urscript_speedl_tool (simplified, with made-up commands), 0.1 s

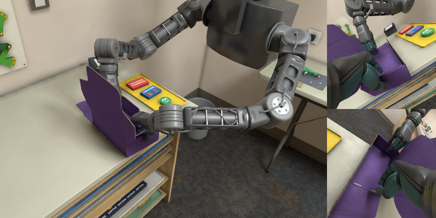R -166 675 874, -30 95 11, 48 25 -84, 7, tips 17 33 122, 19 55 121, 4 56 121, -13 61 122. L -28 694 731, -13 98 12, 71 18 -68, 20, tips 15 -23 124, 15 -71 126, 6 -44 77, -10 -40 66. Base. Camera 1577, 5 61 79, 100 -8 0

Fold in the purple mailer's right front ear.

right: speedl(in_tool([0.012, 0.034, -0.041, -0.27, 0.40, 0.71]), a=5)
right: rq_move(215)
right: set_thumb([-0.005, -0.008, 0.010])
right: set_index([0.005, 0.041, 0.012])
right: set_middle([0.000, 0.025, 0.011])
right: set_ring([0.000, 0.013, 0.000])
left: speedl(in_tool([0.000, 0.000, 0.000, 0.00, 0.00, 0.00]), a=5)
left: rq_move(201)
left: set_thumb([0.000, 0.000, 0.000])
left: set_index([0.000, 0.000, 0.000])
left: set_middle([0.000, 0.002, -0.014])
left: set_ring([0.000, 0.000, 0.000])
set_base([0.000, 0.000, 0.00])
